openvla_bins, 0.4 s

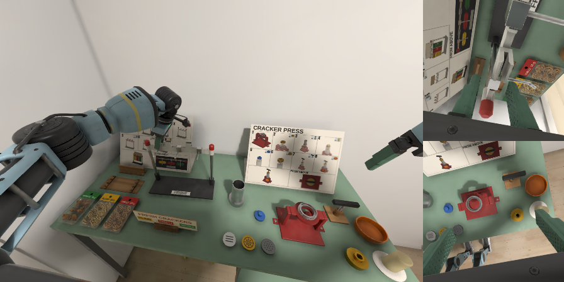R 423 58 333, 6 60 80, 99 9 -14, 110. L -223 9 647, -35 73 58, -11 59 -80, 36. Base. Camera 637, 0 -81 -59

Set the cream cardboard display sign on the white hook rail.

128 128 128 128 128 128 255 148 117 79 129 132 126 60 128 128 128
